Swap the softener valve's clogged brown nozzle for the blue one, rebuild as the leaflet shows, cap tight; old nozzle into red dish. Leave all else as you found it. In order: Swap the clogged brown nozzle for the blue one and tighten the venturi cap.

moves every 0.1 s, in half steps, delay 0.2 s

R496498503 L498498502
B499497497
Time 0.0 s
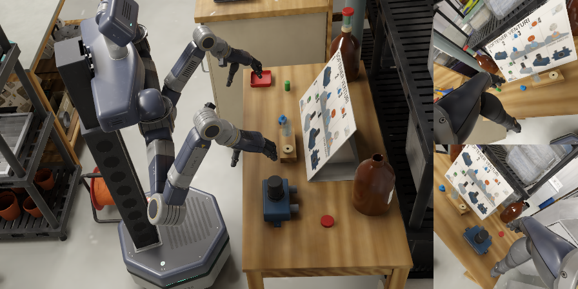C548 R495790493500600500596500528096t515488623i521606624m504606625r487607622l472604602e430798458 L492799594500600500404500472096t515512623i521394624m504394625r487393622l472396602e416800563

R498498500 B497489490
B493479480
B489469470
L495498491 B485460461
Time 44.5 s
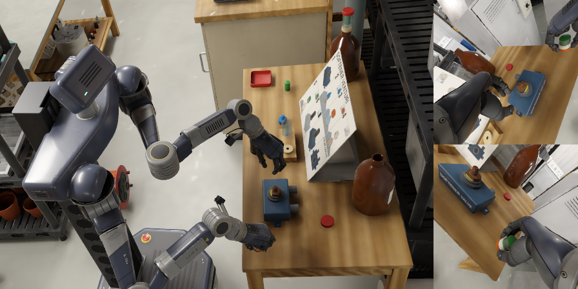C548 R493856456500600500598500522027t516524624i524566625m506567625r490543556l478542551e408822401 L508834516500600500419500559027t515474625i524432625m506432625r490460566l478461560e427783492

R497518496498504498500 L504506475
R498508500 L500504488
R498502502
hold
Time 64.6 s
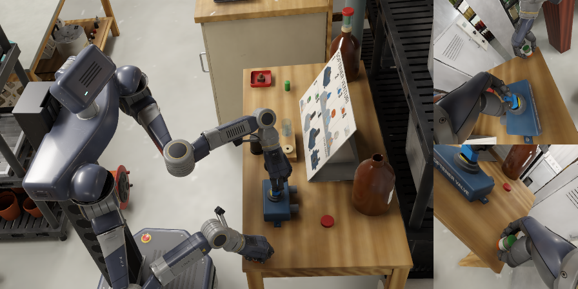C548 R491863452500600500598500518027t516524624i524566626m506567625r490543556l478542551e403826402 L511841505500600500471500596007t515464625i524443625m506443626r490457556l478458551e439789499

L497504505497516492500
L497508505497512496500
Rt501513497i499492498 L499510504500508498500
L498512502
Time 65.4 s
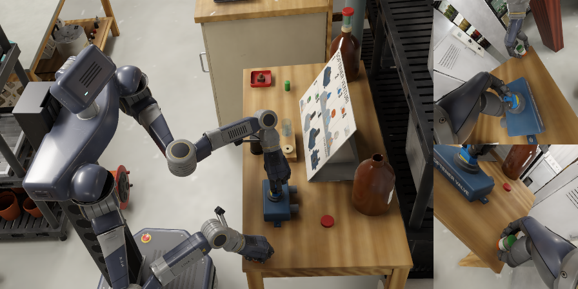C548 R491863452500600500598500518027t515524624i524566626m506567625r490543556l478542551e403826402 L511844506505600498483502598007t515464625i524443625m506443626r490457556l478458551e440791500

hold
Lt500494498i500502499m500504498
Lt500501500i500501500m500501500
Lt500502500i500499500m500498500
Lt500502500i500497500m500497500
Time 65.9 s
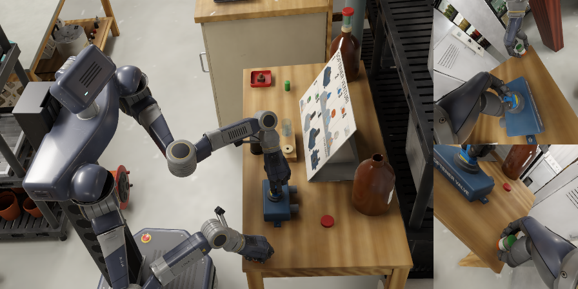C548 R491863452500600500598500518027t515524624i524566626m506567625r490543556l478542551e403826402 L511845506505600498483502598007t515464625i524443625m506443626r490457556l478458551e440791500

Lt500503500i500496500m500496500
Lt500507500i500492500m500491500r500501502l500501501
Lt500511499i500489500m500488499r500503503l500502505
Lm500491499r500502506l500501504
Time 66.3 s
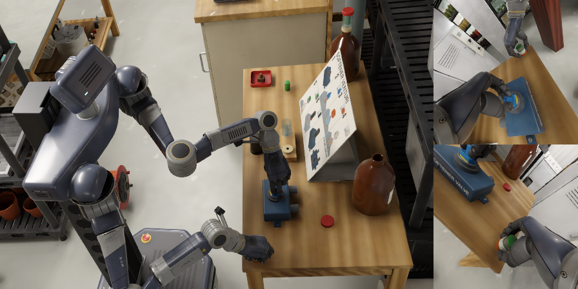C548 R491863452500600500598500518027t515524624i524566626m506567625r490543556l478542551e403826402 L511845506505600498483502598013t515467625i524440625m506439626r490457556l478458551e440791500

Lt500505500m500496499r500501504l501502504
Ll501501504
L498494502t500506500i500493500m500494500r500500502l501500504
L498486502t500514500i500485500m500485500r500500502
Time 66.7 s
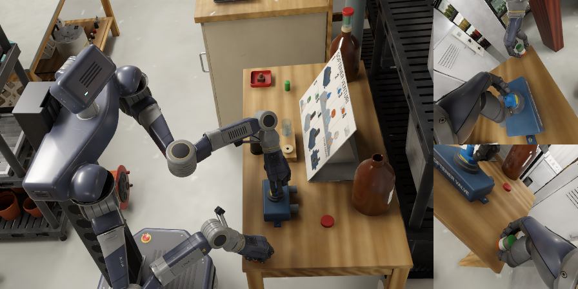C548 R491863452500600500598500518027t515524624i524566626m506567625r490543556l478542551e403826402 L511845506505600498483502598034t515478624i524430625m506428625r490460561l478460555e440791500

R498496502 L498474502t500514500i500486500r500500502l500500502
R498490502 L497460505500498500500t500509500r500500502
R501480506500496500500 L494456515500490502500r500500502
R502472514 L492462529500480502500r500500502e499474496
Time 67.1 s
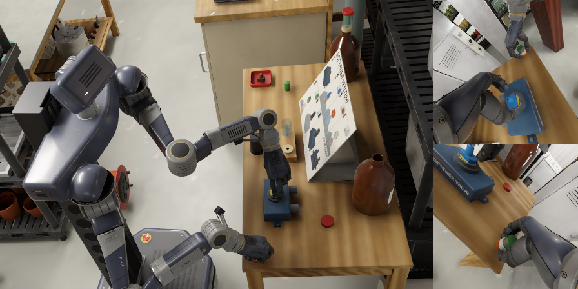C548 R491863452500600500598500518027t515524624i524566626m506567625r490543556l478542551e403826402 L511842506505600498482503598058t515489625i524417625m506416625r490460564l479461559e440790500

R508464527498494500500 L491476548500468502500
R512456541498494500500 L487488563500456500500
R518454552500494500500 L484496573500450500500
R519454562500492500500e567472515 L483498575500448502500
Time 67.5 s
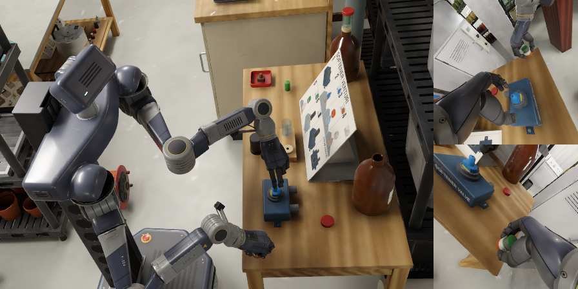C548 R493857456500600500598500522027t515524624i524566626m506567625r490543556l478542551e410822401 L509834513504600499464502593064t515493624i524414625m506414625r490460566l478461560e438786498

R520456566500492500500e569468518 L485500575500448502500e495496497
R522454566500494500500 L485500575500448500500e493496495
R522454566500494500500 L483498575500448500500e498500500
R522456568500492498500 L483500575500448502500e498502498
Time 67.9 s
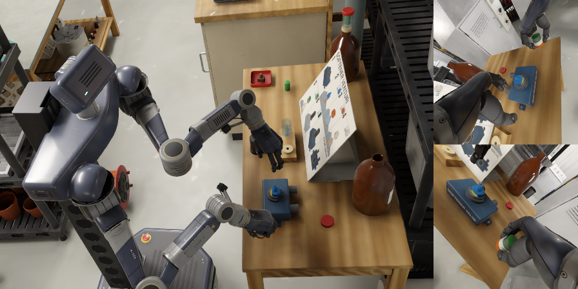C548 R497848467500600500596500526027t515524624i524566626m506567625r490543556l478542551e421817404 L506834527503600500435502576064t515493624i524414625m506414625r490460566l478461560e437786497

R522460568502492498500 L485500577500448502500e505500503
R522466566502494500500 L485500577500448502500e504500501
R522474568500494500500 L485500575500448500500e505504503
R522484570500494498500 L484502571500448500500e502504502
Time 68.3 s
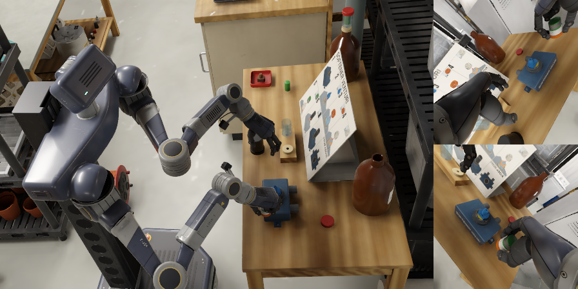C548 R502839482500600500595500531027t515524624i524566626m506567625r490543556l478542551e435811411 L503834544502600501410502544064t515493624i524414625m506414625r490460566l478461560e436786497

R522492566500496498500 L485508565500448500500e500506502
R519502560 L486516557500448500500e496510501
R515508550500498500500 L489520548500448502500e494508499
R511512537 L490522542500452502500e491508495
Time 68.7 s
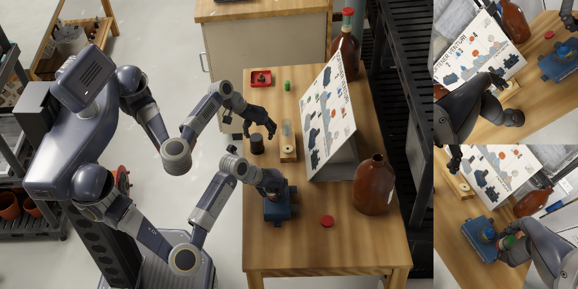C548 R507835496500600500594500535027t515524624i524566626m506567625r490543556l478542551e445806421 L500835559501600500400501506064t515493624i524414625m506414625r490460566l478461560e437786497

R507510523502498498500 L492520531500462500500e493506497
R502508514 L493514521500474500500
R499506506 L496506511500486500500
R498502502500500500500
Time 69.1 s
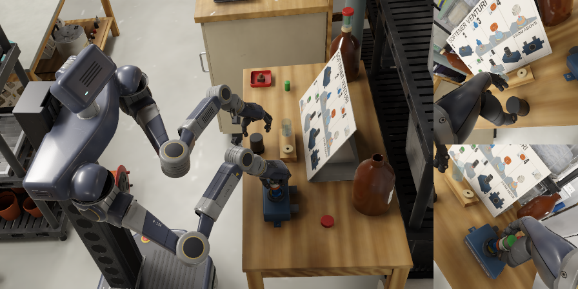C548 R511838505500600500593500537027t515524624i524566626m506567625r490543556l478542551e449806428 L498840569500600500405500469064t515493624i524414625m506414625r490460566l478461560e435788497

hold
hold
hold
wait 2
R498498498 L498500502
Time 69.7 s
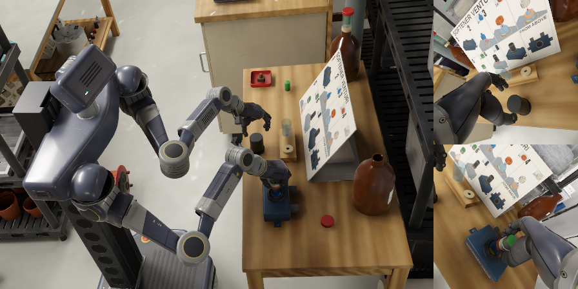C548 R511838505500600500593500537027t515524624i524566626m506567625r490543556l478542551e449806429 L498841570500600500406500465064t515493624i524414625m506414625r490460566l478461560e435788497

hold
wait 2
Rt501515497i499491498m500493497 L496512501
Ri499490497m500492497 L494528503
R498504502t501516496 L494542503
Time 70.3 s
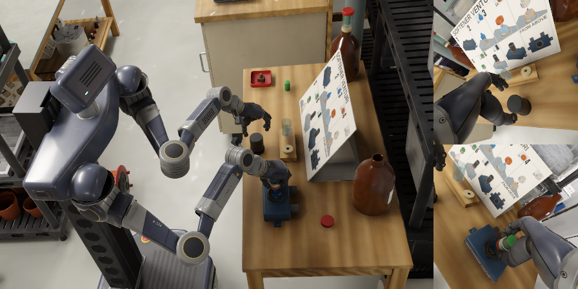C548 R511838505500600500593500537027t515524624i524566626m506567625r490543556l478542551e449806428 L498841570500600500406500465064t515493624i524414625m506414625r490460566l478461560e435788497

R498510502 L496550503
R498514502 L498544502
R498516502 L498530500t500496500i500504500m500504500
R496520501 L498514500t500495500i500505500m500505500
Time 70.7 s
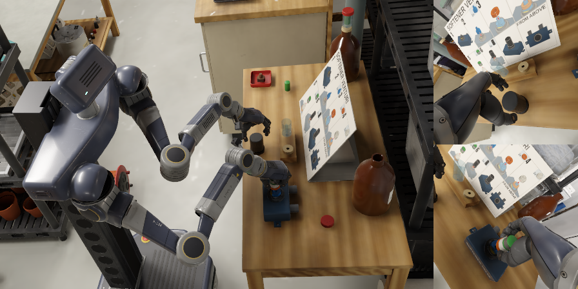C548 R511840505500600500593500537026t515524624i525565625m506566625r490543556l478542551e448806429 L498849570500600500406500465064t515493624i524414625m506414625r490460566l478461560e434794497

R496520501 Li500505500m500505500
R498518500 L498500500t500496500i500505500m500505500
R500512500 Lt500496500i500505500m500505500e504492499
R498506500 Lt500496500i500505500m500505500
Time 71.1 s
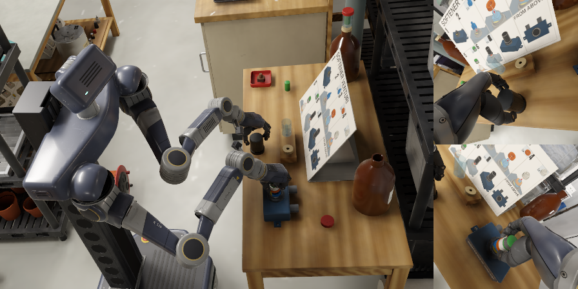C548 R510844506500600500593500537026t515524624i525565625m506566625r490543556l478542551e447809429 L498854570500600500406500465056t515489625i524419625m506418625r490460566l478461560e434797498

Lt500496500i500505500m500505500
Lt500496500i500505500m500505500
Lt500499500i499500500m500501500
Lt500493499i499502499m500502499r500500499l500500499
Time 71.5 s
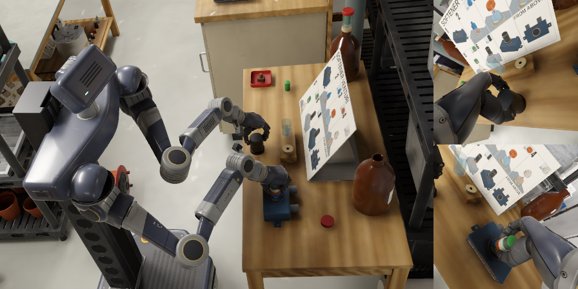C548 R511846506500600500593500537026t515524624i525565625m506566625r490543556l478542551e447810429 L498854570500600500406500465046t515485625i524424625m506424625r490460566l478461560e434796498

Lt501486498i499505499m500505498r500500497l501500497
Rt502513497i498494498m500495498 Lt501482497i499508499m500508498
Rt501504499i499498499m500498499 Lm500508498r500500497l501499497
Rt500499500i500501500m500501500 Lt501482497i499510499m500510498r500500497l501499497
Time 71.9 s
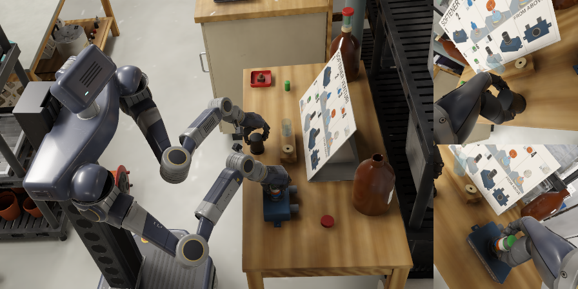C548 R511846506500600500593500537026t515524624i525565625m506566625r490543556l478542551e447810429 L498854570500600500406500465044t515484624i524425625m506425625r490460565l479461559e434796498

Rt499498500i501502500m500502500 Lr500500497
Rt500497500i500503500m500503500 Lr500500497l500500498
Rt500496500i500504500m500504500 Lr500500497l500500498
Rt500492500i500511500m500509500r500498504l501498504
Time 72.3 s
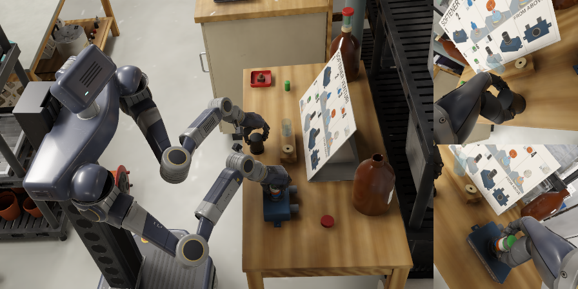C548 R511846506500600500593500537030t516522624i525567625m506568625r490543556l478542551e447810429 L498854570500600500406500465043t515483624i524426626m506426625r490460561l479460555e434796498

Rt500494500i499510500m500508500r500499503l500499503 Lr500499498l500499498
Rm500506500r500498506l501498505
Rl500500503
Rr500500504l500500503 Lr499499499l500499499
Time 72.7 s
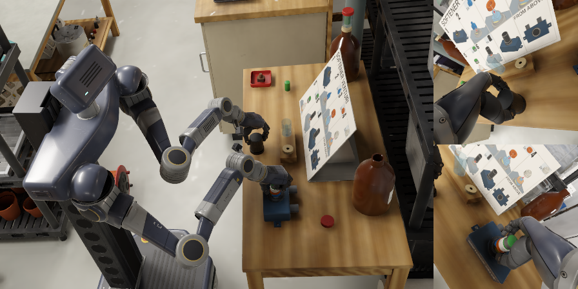C548 R511846506500600500593500537046t515516624i525577625m506576625r490542559l478540554e447810429 L498854570500600500406500465043t515483624i524426626m506426625r490460558l479460553e434796498

R498490500r500500502l500500502
R498478500r500500502 L498496500
R498458500r500500502l501500501 L498488500r500498499
R498442500r500500502l501500501e514466500 L498474500
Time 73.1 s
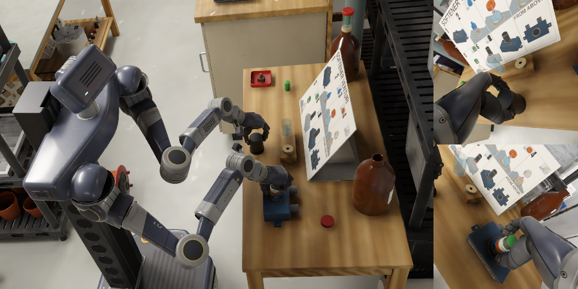C548 R511844506500600500593500536049t515514624i524579625m506579625r490541564l478540558e447809429 L498854570500600500406500465043t515483624i524426626m506426625r490459557l478458551e434796498

R497434496e516458498 L499452496500498500500
R494434489r500499501l500499501 L501434490500496500500
R487446468500496500500 L502422473500490500500
R479460442500494500500 L506418457500486500500
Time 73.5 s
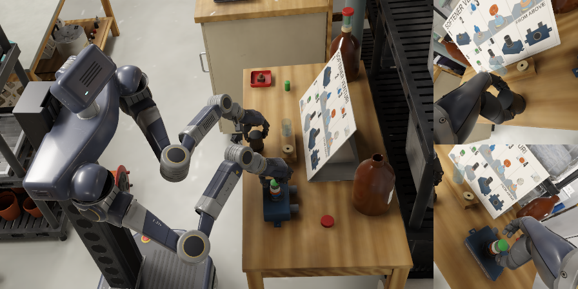C548 R511834505500600500593500537049t515514624i524579625m506579625r490541566l479540559e450803428 L498848570500600500406500465043t515483624i524426626m506426625r490457556l478458551e434792497

R472478417500492500500 L511426438500480500500
R468490404500492500500 L515438423500474500500
R467494400500492502500e441514428 L518448413500472500500
R467494400498490502500e438508432 L517458407500470500500
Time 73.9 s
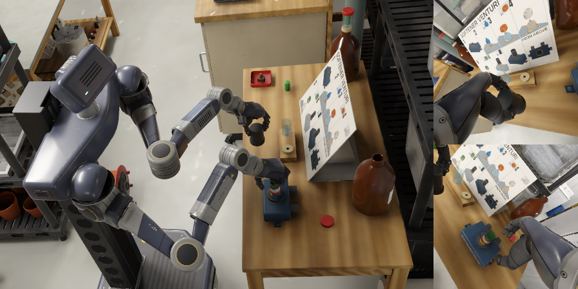C548 R507825494501600500592499540049t515514624i524579625m506579625r490540566l478539560e445802419 L499832561500600500411500455043t515483624i524426626m506426625r490457556l478458551e426782492

R465496400498490500500e431514439 L518464404500468500500
R465496400500490500500e427518446 L519464406500466500500
R467494400500490502500 L519468406498468500500
R467494400498492502500 L519474406498468500500
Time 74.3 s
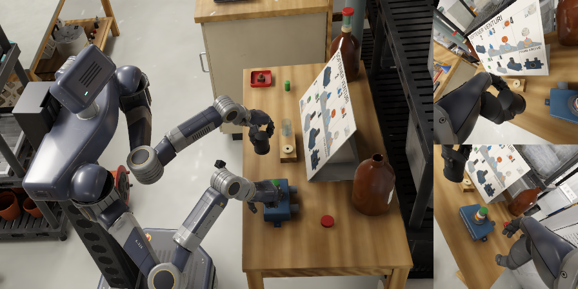C548 R499824471500600500589500546049t515514624i524579625m506579625r490540566l478539560e431806404 L503822541500600500422500437042t515483624i524426626m506426625r490457556l478458551e414782488

R468494408498492500500 L519486408498468500500e521502505
R472494419500492500500 L518496415500468500500e525496506
R479496440500494502500 L514506427500470500500
R487498464 L512512444498474498500
